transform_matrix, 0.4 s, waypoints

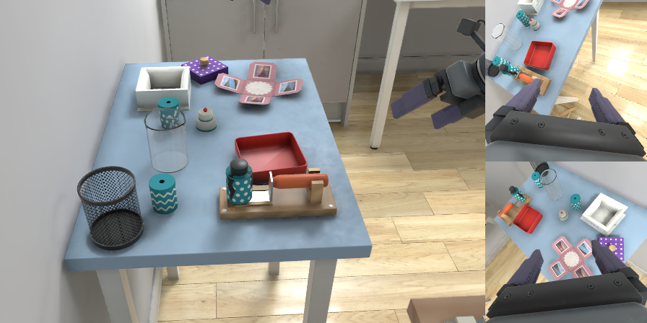R 428 -43 239, 30 51 -80, 77 -63 -12, 94. L 154 379 172, 49 -42 -76, -87 -27 -42, 94. Base. Camera 492 1058 612, -4 -79 -62, -100 5 -1
right matrix: 0.567 0.767 0.300 0.428 0.583 -0.631 0.513 -0.043 0.582 -0.116 -0.805 0.239; gripper: 0.094
left matrix: 0.029 -0.870 0.493 0.154 -0.867 -0.267 -0.421 0.379 0.498 -0.415 -0.762 0.172; gripper: 0.094
base: 0.000 0.000 0.000

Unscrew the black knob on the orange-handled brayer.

right matrix: 0.568 0.767 0.298 0.426 0.583 -0.630 0.513 -0.043 0.582 -0.118 -0.805 0.238
left matrix: 0.030 -0.870 0.492 0.153 -0.867 -0.267 -0.420 0.380 0.497 -0.414 -0.763 0.172
base: 0.025 -0.018 -0.001
